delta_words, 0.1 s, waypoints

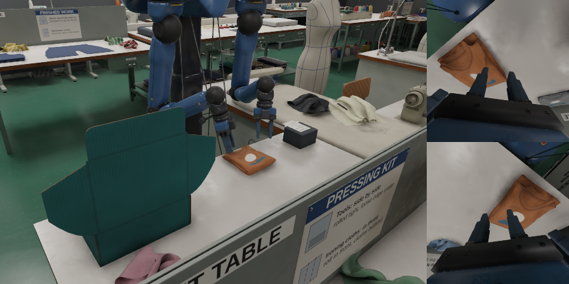R 87 630 1170, 30 95 -11, 22 4 98, 40. L 242 631 1289, 2 95 -32, 100 -4 -6, 42. Base. Camera 724, 1 46 89, 100 -3 0

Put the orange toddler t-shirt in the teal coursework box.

R right 7 down 3 near 4 tipaway 6 cw 10 tipright 1 open 3 L right 3 down 4 near 8 tipaway 1 ccw 10 tipleft 6 close 1 B500500500
